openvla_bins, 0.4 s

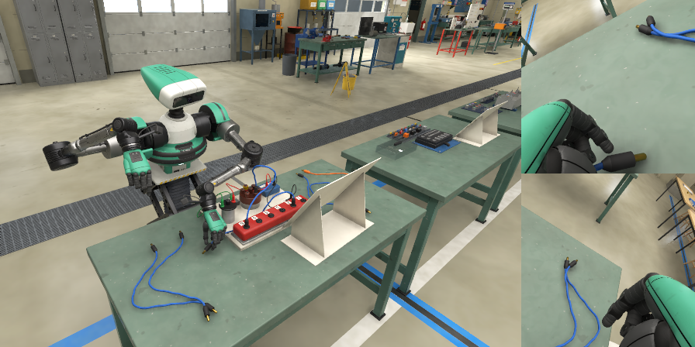R -385 53 1112, -2 88 48, 52 42 -74, 16, tips 15 25 124, 16 68 125, 6 44 74, -10 40 66, -21 39 60. L -203 283 1310, -20 91 35, -67 -39 63, 16, tips 15 -25 124, 15 -69 125, 6 -44 74, -10 -41 66, -21 -39 59. Base. Camera 917, 4 -88 -48

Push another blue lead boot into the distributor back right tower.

128 128 128 128 128 128 40 128 128 128 128 128 128 128 128 128 128 128 128 128 128 128 128 128 128 128 128 128 16 128 123 128 128 133 128 128 128 128 128 128 128 128 128 128 128 128 128
